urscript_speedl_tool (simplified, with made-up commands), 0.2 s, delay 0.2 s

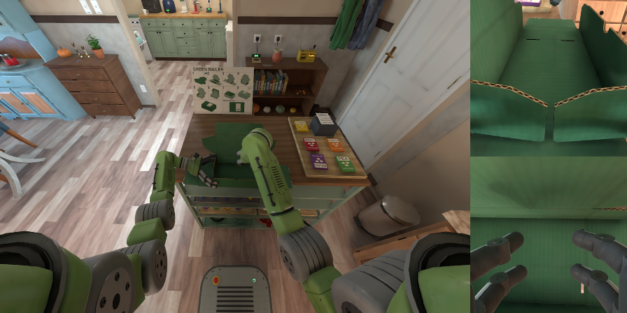R 67 571 454, -1 89 45, 100 1 0, 43, tips 18 -30 146, 18 29 146, -18 29 146, -18 -30 146. L -82 652 451, 95 30 -3, -4 0 -100, 126, tips 19 81 139, 18 -80 141, -18 -79 141, -18 81 141. Base. Head 0 50. Camera 1583, 0 77 64, 100 0 0

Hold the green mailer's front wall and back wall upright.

right: speedl(in_tool([-0.013, 0.102, 0.031, 0.32, 0.27, -0.51]), a=5)
right: rq_move(166)
right: set_thumb([0.000, 0.000, 0.000])
right: set_index([0.000, 0.000, 0.000])
right: set_middle([0.000, 0.000, 0.000])
right: set_ring([0.000, 0.000, 0.000])
left: speedl(in_tool([0.000, 0.000, 0.000, 0.00, 0.00, 0.00]), a=5)
left: rq_move(0)
left: set_thumb([0.000, 0.000, 0.000])
left: set_index([0.000, 0.000, 0.000])
left: set_middle([0.000, 0.000, 0.000])
left: set_ring([0.000, 0.000, 0.000])
set_base([0.000, 0.000, 0.00])
set_head([0.00, 0.00])
